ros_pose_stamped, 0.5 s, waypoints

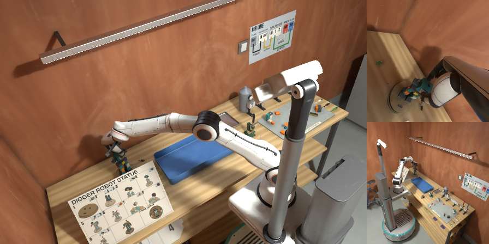R 750 473 203, 9 -13 -99, 94 34 4, 23, tips 21 38 176, 21 99 178, 9 64 89, -14 61 79, -31 60 72. Base. Camera -339 650 1251, 66 -37 -65, -58 -81 -12
pose: {position: {x: 0.7503, y: 0.4726, z: 0.2027}, orientation: {x: 0.573, y: 0.816, z: -0.028, w: 0.073}}
gripper: {position: 0.0227}
thumb: {thumb_x: 0.0208, thumb_y: 0.0379, thumb_z: 0.1763}
index: {index_x: 0.0214, index_y: 0.0994, index_z: 0.1779}
middle: {middle_x: 0.0094, middle_y: 0.0643, middle_z: 0.0889}
ring: {ring_x: -0.0140, ring_y: 0.0610, ring_z: 0.0795}
little: {little_x: -0.0312, little_y: 0.0596, little_z: 0.0721}
base: {forward: 0.0000, left: 0.0000, turn_left: 0.000}

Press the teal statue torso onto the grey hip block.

pose: {position: {x: 0.7499, y: 0.4722, z: 0.1905}, orientation: {x: 0.573, y: 0.816, z: -0.027, w: 0.074}}
gripper: {position: 0.0078}
thumb: {thumb_x: 0.0235, thumb_y: 0.0660, thumb_z: 0.1681}
index: {index_x: 0.0255, index_y: 0.0708, index_z: 0.1700}
middle: {middle_x: 0.0095, middle_y: 0.0643, middle_z: 0.0888}
ring: {ring_x: -0.0143, ring_y: 0.0608, ring_z: 0.0800}
little: {little_x: -0.0306, little_y: 0.0596, little_z: 0.0719}
